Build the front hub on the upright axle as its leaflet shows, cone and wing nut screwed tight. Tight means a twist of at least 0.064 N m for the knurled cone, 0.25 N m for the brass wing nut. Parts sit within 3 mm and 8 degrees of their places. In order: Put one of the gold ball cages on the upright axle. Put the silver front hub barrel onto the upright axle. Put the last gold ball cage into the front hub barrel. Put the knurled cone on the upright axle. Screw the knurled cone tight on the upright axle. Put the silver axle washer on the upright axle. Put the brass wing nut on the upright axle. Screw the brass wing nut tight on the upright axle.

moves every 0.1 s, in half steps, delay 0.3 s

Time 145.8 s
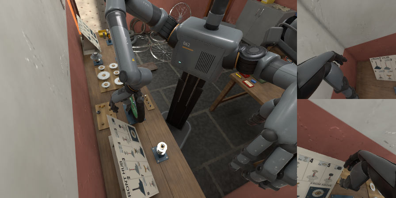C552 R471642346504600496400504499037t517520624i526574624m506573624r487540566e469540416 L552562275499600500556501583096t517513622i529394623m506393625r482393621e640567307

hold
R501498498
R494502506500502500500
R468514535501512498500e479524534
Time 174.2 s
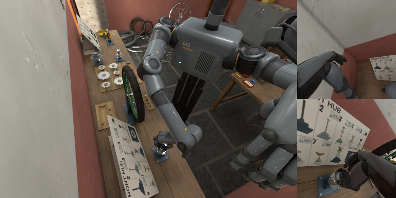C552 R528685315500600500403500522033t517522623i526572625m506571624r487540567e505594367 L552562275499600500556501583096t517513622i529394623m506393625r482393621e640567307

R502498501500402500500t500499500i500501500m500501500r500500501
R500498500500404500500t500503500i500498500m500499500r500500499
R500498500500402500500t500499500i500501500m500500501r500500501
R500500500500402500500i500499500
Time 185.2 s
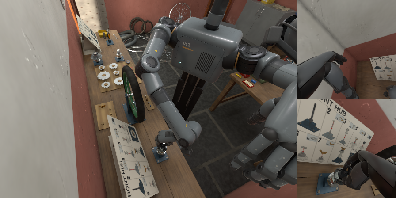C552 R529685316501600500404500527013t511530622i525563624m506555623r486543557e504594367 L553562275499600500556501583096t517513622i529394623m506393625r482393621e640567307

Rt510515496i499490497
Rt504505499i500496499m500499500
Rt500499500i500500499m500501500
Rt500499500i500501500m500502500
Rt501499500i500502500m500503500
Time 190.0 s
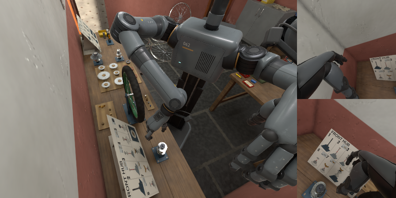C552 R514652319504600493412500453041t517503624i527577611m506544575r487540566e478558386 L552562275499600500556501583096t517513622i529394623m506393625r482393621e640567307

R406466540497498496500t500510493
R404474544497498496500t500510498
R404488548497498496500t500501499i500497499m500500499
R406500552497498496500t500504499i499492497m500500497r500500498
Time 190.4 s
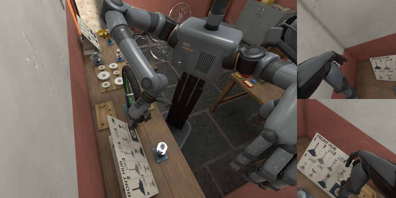C552 R494641326508599489412502452025t517515610i526569609m506544575r487540566e465552408 L552562275499600500556501583096t517513622i529394623m506393625r482393621e640567307

R409510555496496498500t500502500i500501500m500501500r500500501
R418518556t500503500i500503501m500500501r500500501
R451514537
R485504510500500500500t500501500
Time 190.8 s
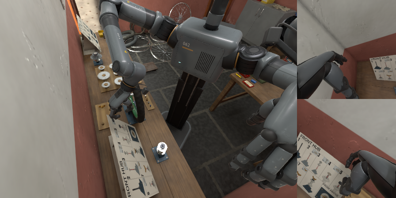C552 R473638336511599487413504451016t517521607i526564608m506544574r487540566e459554431 L552562275499600500556501583096t517513622i529394623m506393625r482393621e640567307

hold
R502500496
R495502502
R465518527500498500500e502502526
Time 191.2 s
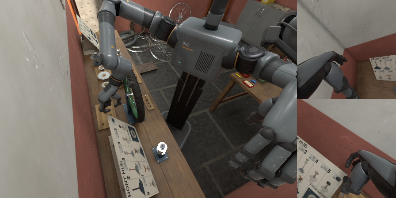C552 R461641344512598486414503449014t517525607i526567609m506544575r487540567e459556443 L552562275499600500556501583096t517513622i529394623m506393625r482393621e640567307

R436536552498496499500
R426550562496496498500
R430558562496498498500
R440570556496500495500
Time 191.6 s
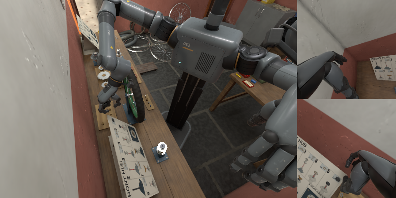C552 R459642346512598487414504449014t518525607i526567609m506544575r487540567e459557445 L553562274499600500556501583096t517513622i529394623m506393625r482393621e640567307

R454580548496502495500
R472590539494504494500
R488598530492508494500
R501604523493510492500e483532464
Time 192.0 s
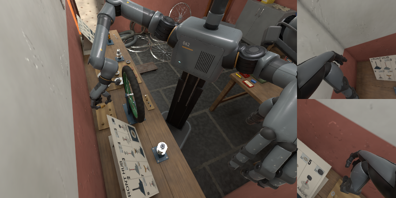C552 R443655359515598484415504447014t518525607i526567609m506544575r487540567e459561456 L552562275499600500556501583096t517513622i529394623m506393625r482393621e640567307

R508604518493508492500
R509606512494508494500
R509604509494508494500
R506598506
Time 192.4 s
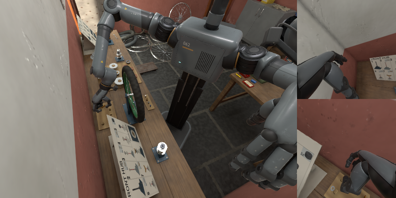C552 R440677366519596479413507451014t518525607i526567609m506544575r487540567e457567452 L552562275499600500556501583096t517513622i529394623m506393625r482393621e640567307

R501588503498502499500
R500570500e500564487
R500550500e504552502
R500524500
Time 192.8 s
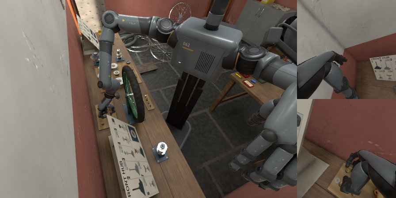C552 R442700368523594475412509454014t518525607i526567609m506544575r487540567e454582445 L552562275499600500556501583096t517513622i529394623m506393625r482393621e640567307

R500506500
hold
R500500500
hold
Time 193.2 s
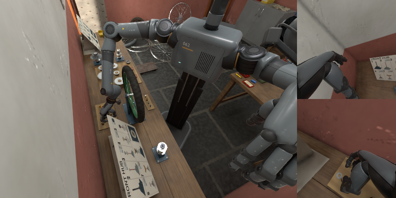C552 R442711368523594474411509455014t518525607i526567609m506544575r487540567e454592443 L552562275499600500556501583096t517513622i529394623m506393625r482393621e640567307

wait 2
R505508491500502500500
R511516483498502499500e504528497
R511524483498504499500e505534498
R506526489498504499500
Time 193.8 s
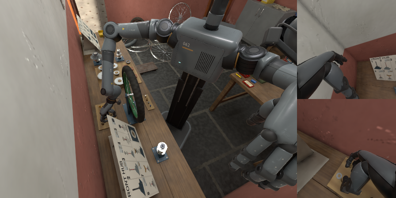C552 R442711368523594474411509455014t518525607i526567609m506544575r487540567e454592443 L552562275499600500556501583096t517513622i529394623m506393625r482393621e640567307

R504528493
R502528496
R500522500e506524506
R500516500e506520510
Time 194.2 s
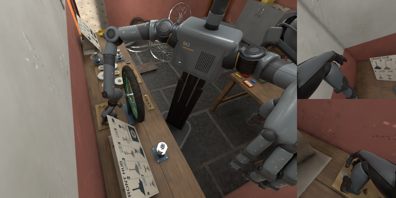C552 R444716365523593473410509457014t518525607i526567609m506544575r487540567e455598442 L552562275499600500556501583096t517513622i529394623m506393625r482393621e640567307

R499510502e505516507
R502508501e503510506
Re503508504
hold
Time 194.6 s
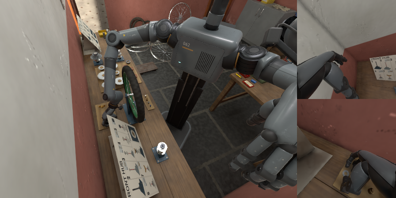C552 R444721364523593472410509457014t518525607i526567609m506544575r487540567e456603442 L552562275499600500556501583096t517513622i529394623m506393625r482393621e640567307

Rm500500502
Rt500503500i500498500
Rt500505500i500495500
hold
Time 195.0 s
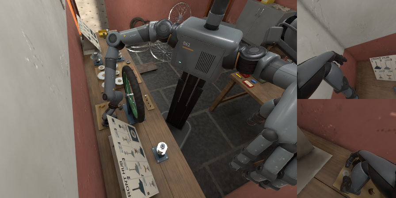C552 R444721364523593472410509457014t518525607i526567609m506544573r487540567e457605443 L552562275499600500556501583096t517513622i529394623m506393625r482393621e640567307

Ri500495500
Ri500495500
Rt500501500i500495500
Rt500499499i500499499m500500501r500500499
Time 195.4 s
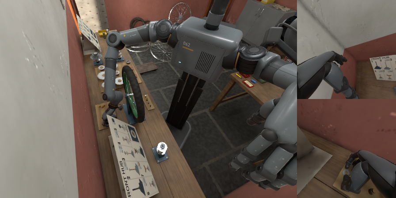C552 R444721364522593472410509457007t518529608i525563609m506544573r487540567e457605443 L552562275499600500556501583096t517513622i529394623m506393625r482393621e640567307

R503506504t500502499i500497498m500500497r500500497
Ri500498498
Rt501504499i500496499m500500497r500500497
Rt500503499m500500497r500500497
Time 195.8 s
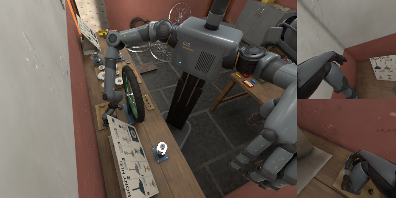C552 R444721364522593472410509457007t517529607i525561609m506544574r487540566e457605443 L552562275499600500556501583096t517513622i529394623m506393625r482393621e640567307

Rt500503499m500500497r500500497
Rt500504499m500500497r500500497
hold
R501498503m500500497r500501498
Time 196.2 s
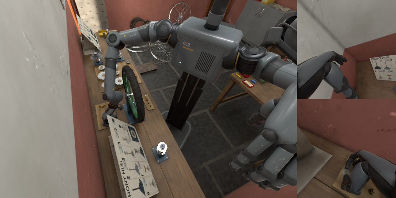C552 R444721364523593472410509457007t517529607i525561609m506544570r487540562e457605443 L552562275499600500556501583096t517513622i529394623m506393625r482393621e640567307

R501490503
R500482500t501503499r500501499
R500474500500502500500t501502499i500497498m500500501
R495460502502508496500r500500501
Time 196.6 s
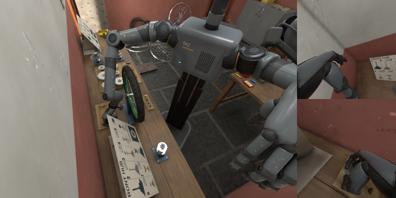C552 R444721365523593472410509457007t517529608i525561609m506544566r487541559e457604443 L552562275499600500556501583096t517513622i529394623m506393625r482393621e640567307

R487442500503512495500m500500502
R483422498504510497500r500500502
R485408494504504500500
R486398492507498504500t500503499
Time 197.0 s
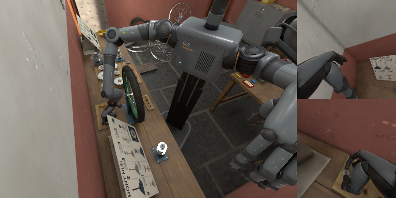C552 R443714365523593472409511461007t517529608i525560609m506544567r487541559e456600445 L552562275499600500556501583096t517513622i529394623m506393625r482393621e640567307

R489394492506492506500
R490392493505488507500i500496499m500500499r500500499
R491394491505488507500t501505498i500495498r500500498
R493394487505488507500m500500498
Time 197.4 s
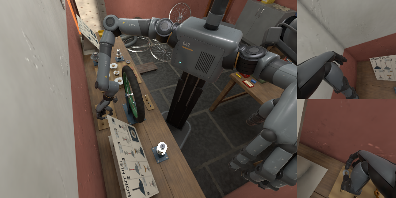C552 R439693363521595475408510463007t517529608i525560609m506544568r487541561e454586448 L552562275499600500556501583096t517513622i529394623m506393625r482393621e640567307

R500396484505488507500r500501498
R512398477504488505500t501504499
R524402472504492502500
R538408464502496501500
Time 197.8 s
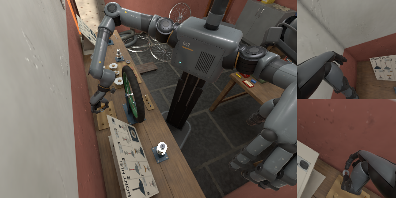C552 R438670361516597480411506455007t517529608i525560609m506544566r487542559e457574455 L552562275499600500556501583096t517513622i529394623m506393625r482393621e640567307

R550422457498498499500e501480489
R563434450496502495500e496482473
R572448446494504494500i500496498e491492466
R579462445494506494500i500497498r500499501e488500455
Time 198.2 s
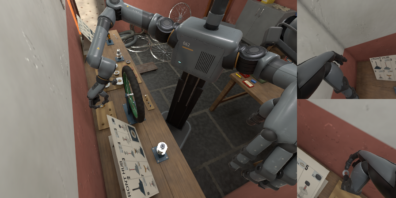C552 R444649355516597483413505451007t517529608i525560609m506544566r487542558e459567458 L552562275499600500556501583096t517513622i529394623m506393625r482393621e640567307

R584472445493508492500m500500501e488502441
R587484444493508492500t501505498i500496498
R591494445493508492500m500501500
R592506447493506492500m500500499r500501499
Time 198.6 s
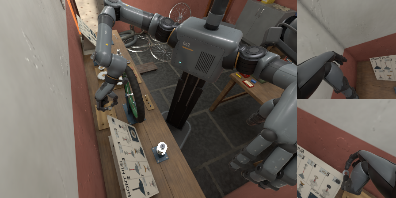C552 R460638343519596478411507454007t517529608i525560609m506544566r487542558e457565451 L552562275499600500556501583096t517513622i529394623m506393625r482393621e640567307

R592518452495506493500
R590528455495506493500m500500499
R587538456497504494500
R584548461496504495500e513530412
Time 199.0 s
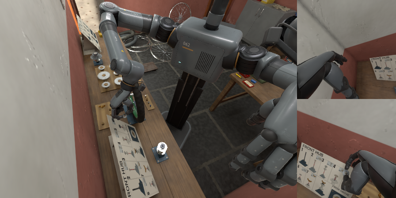C552 R481638331523593472409510459007t517529608i525560609m506545566r487542558e455567435 L552562275499600500556501583096t517513622i529394623m506393625r482393621e640567307

R584556466496502495500e522530412
R583560468497502496500e528540415
R580562470497502496500
R579562472497502496500t501504498i500497498m500500501r500500501
